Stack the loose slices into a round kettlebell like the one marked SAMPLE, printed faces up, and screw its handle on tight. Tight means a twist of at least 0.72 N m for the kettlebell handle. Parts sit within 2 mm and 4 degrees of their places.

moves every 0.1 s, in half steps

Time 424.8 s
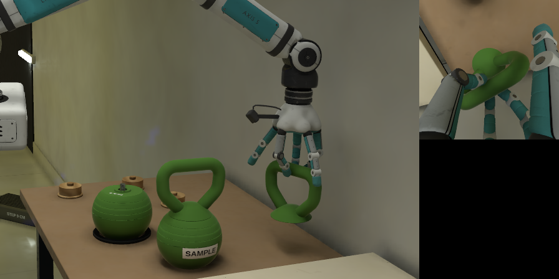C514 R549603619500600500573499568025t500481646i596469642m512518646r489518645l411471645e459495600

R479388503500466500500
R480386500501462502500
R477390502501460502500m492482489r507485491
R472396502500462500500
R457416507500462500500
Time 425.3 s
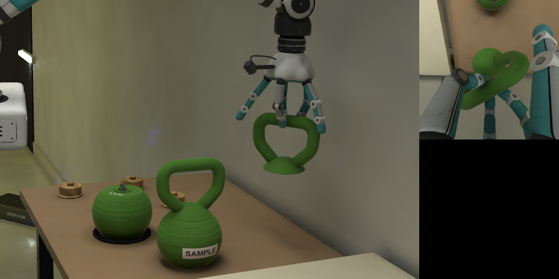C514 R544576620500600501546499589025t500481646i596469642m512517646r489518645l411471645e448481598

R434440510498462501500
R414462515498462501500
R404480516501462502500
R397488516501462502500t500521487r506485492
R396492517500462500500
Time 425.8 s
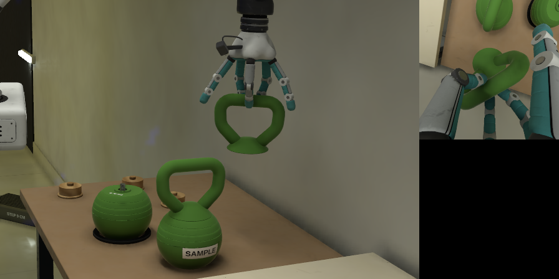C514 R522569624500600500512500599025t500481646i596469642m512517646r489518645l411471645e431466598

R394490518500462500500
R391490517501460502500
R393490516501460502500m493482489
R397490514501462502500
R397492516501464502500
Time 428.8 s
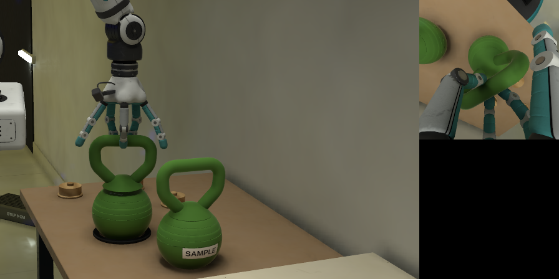C514 R454597637500600500498500600025t500480646i596469642m513516646r488517646l411471645e404455598

R499492498500608500500
R499492498499608498500t501523485r503484492
R498490496499608498500
R498490496502604499500
R498492496502588499500
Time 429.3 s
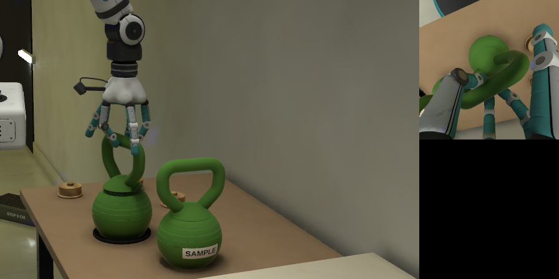C514 R454597636500600500583500556025t500480646i596469642m513516646r488517646l411471645e404455598

R498492496500566500500
R499492498500536500500t501522486m495482490
R499490498
hold
R498490496500500500500
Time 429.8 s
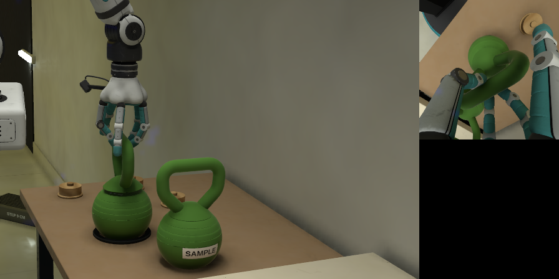C514 R455598636500600500596500528025t500480646i596469642m513516646r488517646l411471645e404455599

hold
Rt501523485r503485492
R499492498
R499496498500504500500
R499500498500508500500
R499500498500510500500
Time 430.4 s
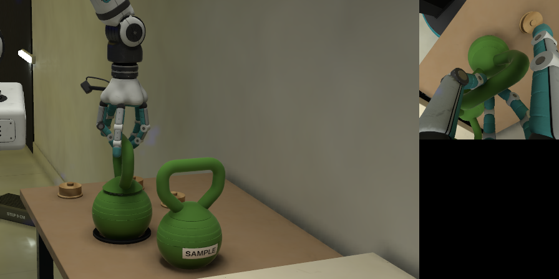C514 R455598636500600500597500525025t500481646i596469642m513516646r488517645l411471645e405455599

R498500496500512500500
R499500498499522498500
R499498498499536498500t501522486m494483491r501484493
R499498498502556499500
R498498496502572499500
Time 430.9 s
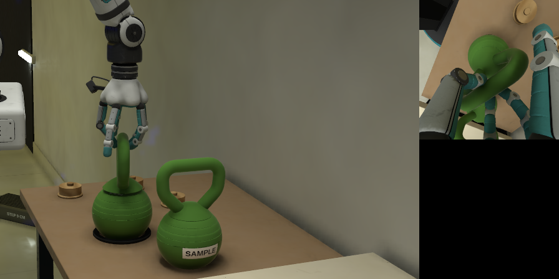C514 R455599636500600500600500497025t500481646i596469642m514515646r489518645l411471645e405455599

R498498496500590500500t501522486r500483493
R498498496500602500500
R498498496500608500500
R498498496500608500500
R499498498500608500500t501522486m493484491r499482493
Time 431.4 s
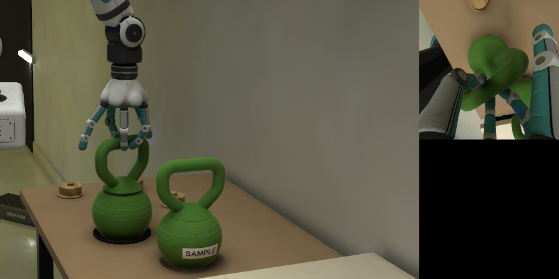C514 R455599636500600500559500419025t500481646i596469642m514516646r489518645l411471645e405455599

R497498499499610498500t501522486
R497498499499610498500t501522486r499482492
R497498499500608500500t501522486
R497498499500598500500t501522486
R497498499500586500500t501522486r499482492
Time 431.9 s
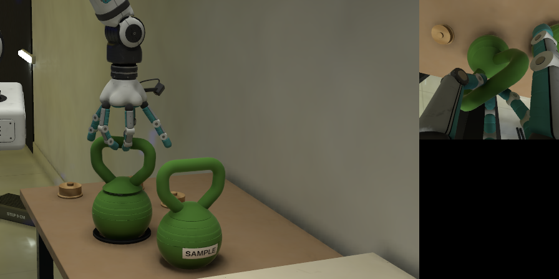C514 R454599636500600500467500406025t500481646i596469642m513516646r489518646l411471645e405455599

R497498499500568500500t502522486
R497498499500550500500t502522486r498482492
R497498499500528500500t502522486
Rt502522486m493484491
R499498498500502500500t502522486
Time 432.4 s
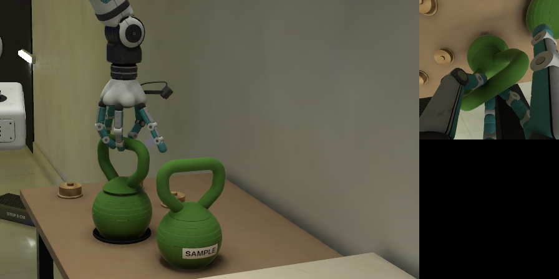C514 R454599636500600500433500426025t500481646i596469642m513516646r489518645l411471645e405455599

Rt502522486
R499492498t502522486
Rt502522486
Rt502522486
Rt502522486
Rt502522486
R498490496t502522486
Rt502522486
Rt502522486
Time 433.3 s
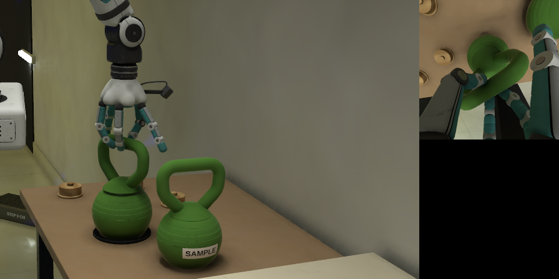C514 R454598636500600500433500425025t500481646i596469642m513516646r488518646l411471645e404455599

Rt502522486
R499500498t501514492m496490495r502491496
R497502499t500502499m499498499r500498499
R497502499t500499500m501500500r499500500
Rt500499500m501500500r499500500
Rt500499500m501500500r498500500
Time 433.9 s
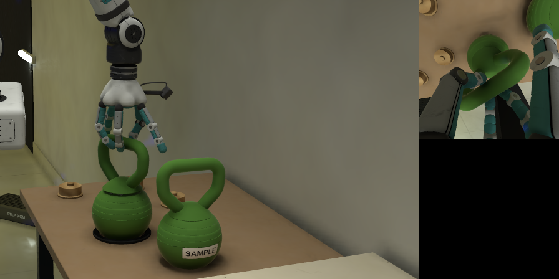C514 R454599636500600500433500426028t500479646i596469642m513518647r488519646l411471645e405455599

Rt500499500m501501500r498501500
Rt500496500m503503500r496503500
Rt500492500i507498495m505507499r493507500l489496494
Rt500492501i512496491m504506500l484495491
Ri512496490r497504501l484495490
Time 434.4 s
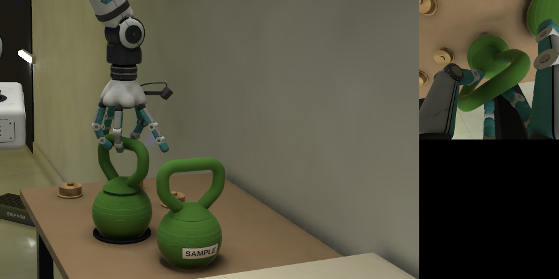C514 R454599636499600500433500426044t500471646i604466637m518524646r482525646l399467639e405455599

Rt500497500i509497492r499500501l488496491
Ri506498494l492497493
Rt500499500i505498496l493498494
Ri503499498
R499496498
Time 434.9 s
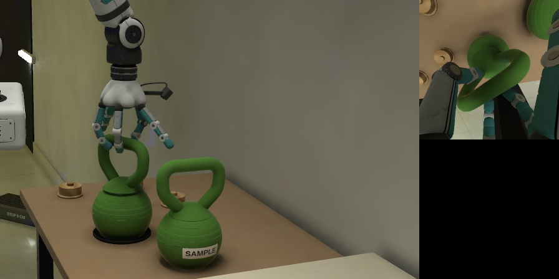C514 R454599636499600500433499426046t500469647i613463629m518524647r481525647l388464630e405455599

Rl499499499
R499496498
R498494496
R498490496
R499480498i500500499
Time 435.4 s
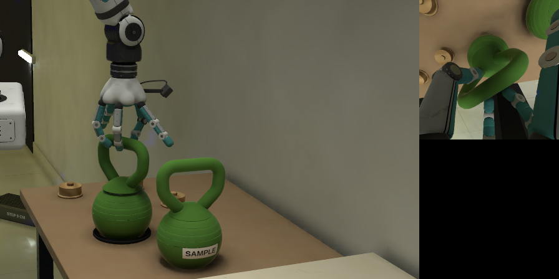C514 R454598636499600500433499426046t500469647i612464630m518524647r481525647l387463629e404455599

R499472498t500503500m498498500r502498500
R499470498t500507500i501500499m496495500r504495500
R500472500500498500500t500510500m494492500r506493500
R506474508500494500500t500511500m493491500r507491500
R512480517500488500500t500511500m493490500r507490500
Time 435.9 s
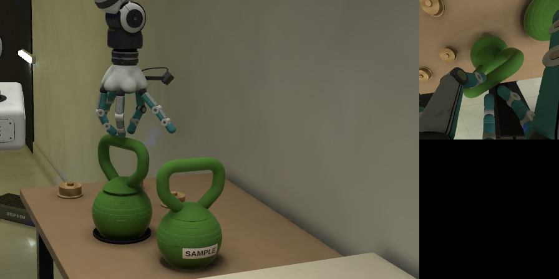C514 R455590638500600500436500424026t500480647i613463629m512517647r487517647l387463629e399454596

R518488525500480500500t500511500m493490500r507490500
R524496529500476500500t500505498i499500501m497496498r503496498
R525504526500476500500t500501499m498498499r501498499
R524510518500476500500t500502500m498498500r502498500
R524518504500474500500t500506498i499500501m496495498r504495498l501501501
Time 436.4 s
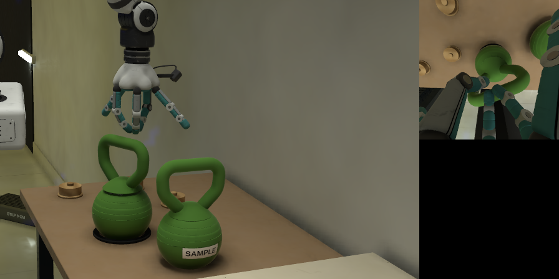C514 R461591644500600499454499411010t500488646i612464629m507510647r492511647l387463629e405455600

R523524494502474499500t500515492i496501504m492489493r508489493l503501503
R522526486502476499500t500500501i500500499m499499500r501499500l500500499
R520522482502480499500t500502499i499500500m497497498r503497498l501500501
R515514480500484500500t500495503i503499497m500503502r500503502l499500499
R510506482500488500500r501501501l497499497
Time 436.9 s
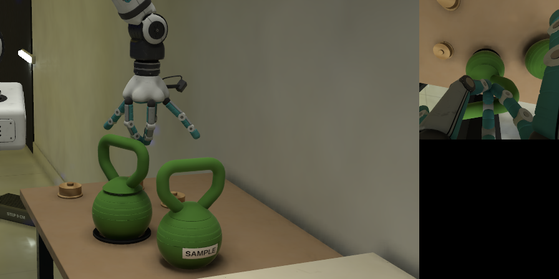C514 R467597641499600500472499404003t500492645i612463629m507507646r493507646l390464632e411458603

R501500488t500497502l497499497
Rm499501500l497499497
hold
R499498498
R500498491500498500500
R503498477500494500500
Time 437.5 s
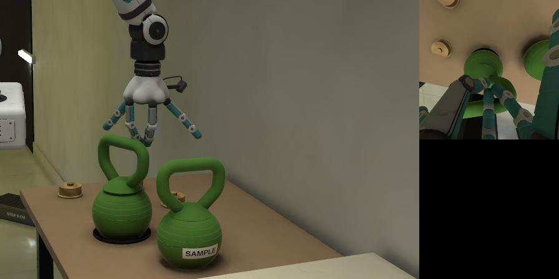C514 R467597640500600500473499404006t500490647i613463629m507508647r493508647l389464631e411458602

R499498459500490500500
R485500439500488500500
R459502431500482500500r501506502
R424504436500476500500r499509504
R401504462500472500500r499511504
